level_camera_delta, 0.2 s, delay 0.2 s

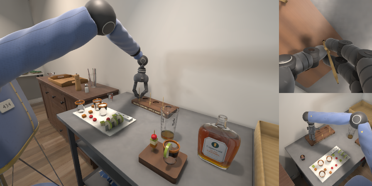R 4 334 926, -7 100 -5, -100 -8 0, 0, tips 0 -9 176, 15 9 178, -15 6 177. Base. Camera 401, 0 32 95, 100 -1 0

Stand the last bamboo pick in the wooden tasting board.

R500504500t500503499i500497499m500500500 B500500500
